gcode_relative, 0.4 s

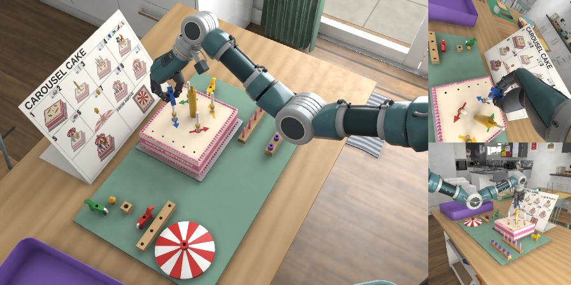R 573 -573 204, -8 0 -100, 100 4 -8, 9, tips 15 34 124, 24 58 126, 7 58 125, -10 42 56, -22 41 51. Base. Camera 595 235 1143, -10 -56 -82, -99 17 0

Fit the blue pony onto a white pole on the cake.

G91 G1 X-2.1 Y-1.7 Z-10.2 A0.6 B-3.6 C1.4 S0.0
